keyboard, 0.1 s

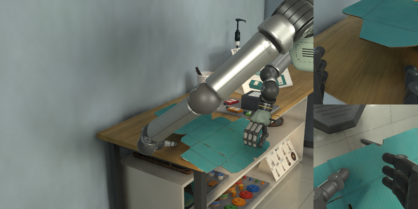R 393 714 1550, -28 93 -25, -70 -38 -60, 55, tips 0 -37 145, 23 35 147, 0 35 147, -23 35 147. L -23 685 1571, 16 31 94, 93 26 -25, 126, tips 0 76 145, 23 -74 147, 0 -74 147, -23 -74 147. Base. Camera 1473, -1 32 95, 100 4 0

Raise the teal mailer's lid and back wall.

R> x1
